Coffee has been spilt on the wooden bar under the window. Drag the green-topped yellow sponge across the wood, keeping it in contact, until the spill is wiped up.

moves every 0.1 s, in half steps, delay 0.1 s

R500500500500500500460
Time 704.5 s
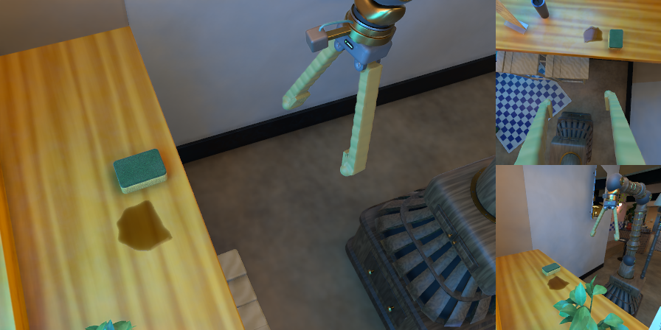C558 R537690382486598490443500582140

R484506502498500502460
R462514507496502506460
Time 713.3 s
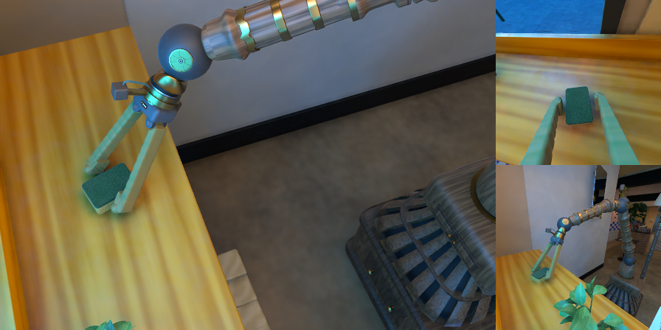C558 R438736381451579462439500579086

hold
R502490502
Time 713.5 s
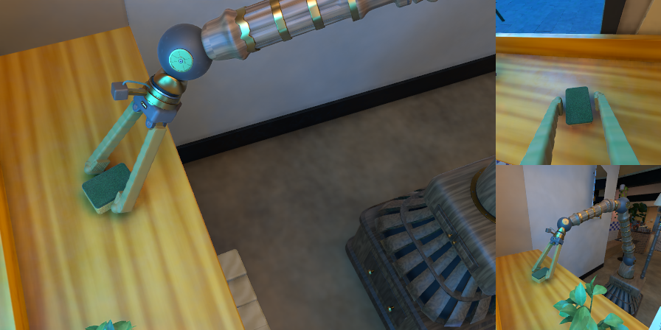C558 R438736381451579463439500579086

R508478506
R520458515
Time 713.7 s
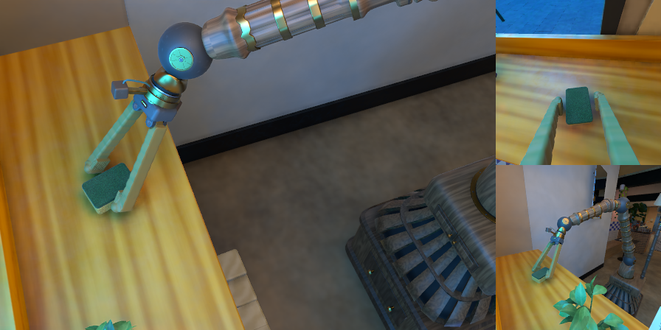C558 R439734381451578462439500579086

R533438525
R543424535
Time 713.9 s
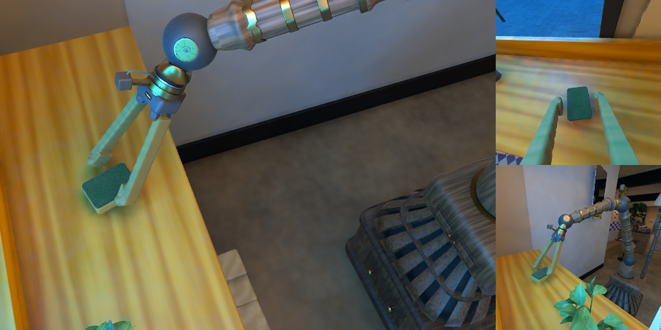C558 R442728384450578462439499579086

R551418540
R547428537500500498500
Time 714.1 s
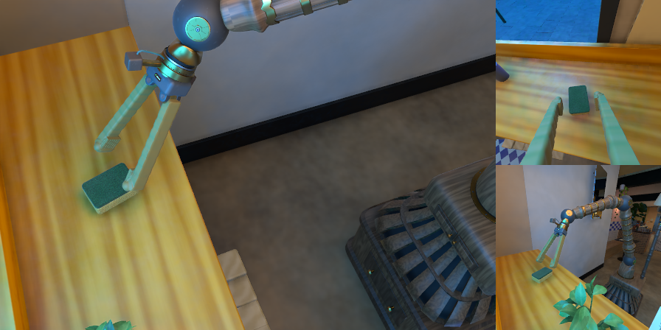C558 R447719388450578462439499579086

R537446527
R523468517
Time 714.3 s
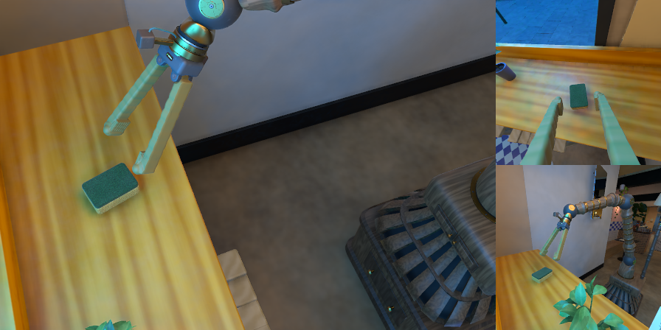C558 R452713391451578462439500579086

hold
R502498502
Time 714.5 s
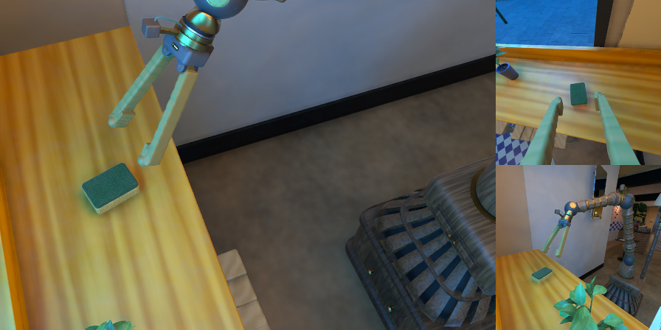C558 R453711392451579462439500579086

hold
hold
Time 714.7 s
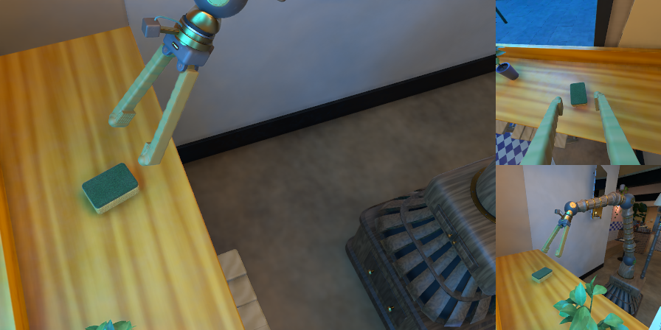C558 R453711392451579462439500579086

hold
hold
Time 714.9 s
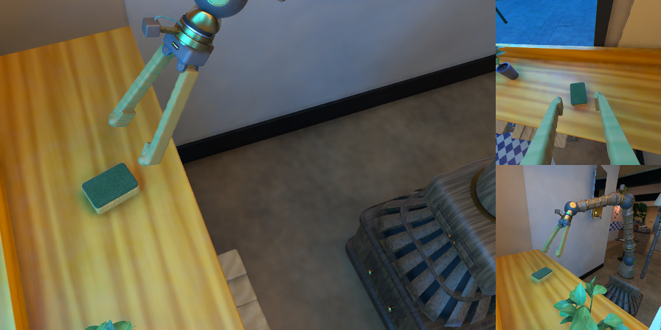C558 R453711392451579462439500579086

hold
hold
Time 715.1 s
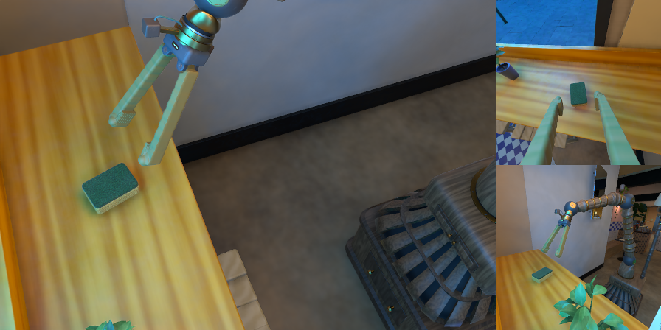C558 R453711392451579462439500579086

hold
hold
